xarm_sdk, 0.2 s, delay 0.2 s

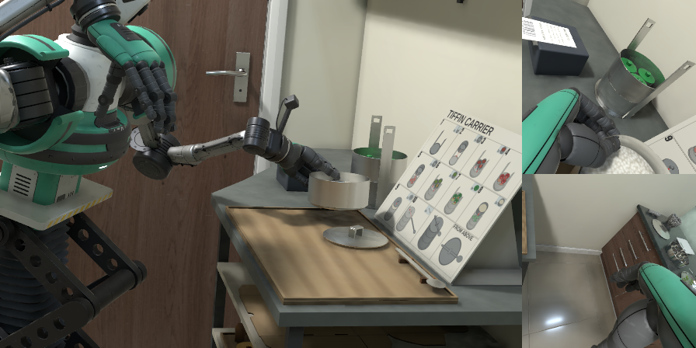R 327 -334 311, -1 0 -100, 98 -18 -1, 96, tips 15 -12 123, 21 106 124, 4 106 125, -13 107 122, -28 104 102. L 480 417 94, 88 17 -45, 26 -95 16, 0, tips 15 -40 124, 20 -52 125, 2 -53 125, -13 -53 122, -28 -51 109. Base. Camera 838 -1458 535, -26 94 -23, 95 29 8
right.set_servo_cartesian([327.4, -334.3, 311.4, -179.3, -0.1, 79.6])
right.set_gripper_position(850)
right.move_thumb(15.0, -12.1, 123.1)
right.move_index(21.1, 105.7, 124.2)
right.move_middle(4.0, 106.3, 125.3)
right.move_ring(-12.5, 106.7, 121.6)
right.move_little(-28.1, 104.4, 102.2)
left.set_servo_cartesian([479.6, 417.4, 94.0, 159.9, -61.6, 33.4])
left.set_gripper_position(0)
left.move_thumb(15.2, -40.3, 123.8)
left.move_index(20.3, -51.6, 124.7)
left.move_middle(2.3, -53.2, 124.8)
left.move_ring(-13.2, -52.6, 122.5)
left.move_little(-27.6, -50.8, 109.3)
base.move(0.0, 0.0, 0.0)

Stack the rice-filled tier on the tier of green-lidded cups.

right.set_servo_cartesian([327.0, -334.8, 311.2, -179.3, -0.1, 79.6])
right.move_index(21.1, 105.6, 124.3)
right.move_ring(-12.6, 106.7, 121.6)
left.set_servo_cartesian([479.3, 417.4, 102.3, 156.7, -61.4, 36.1])
left.move_thumb(21.1, -79.4, 99.8)
left.move_index(19.3, -31.4, 114.5)
left.move_middle(4.6, -43.2, 119.5)
left.move_ring(-11.3, -42.9, 117.7)
left.move_little(-27.5, -50.8, 109.3)
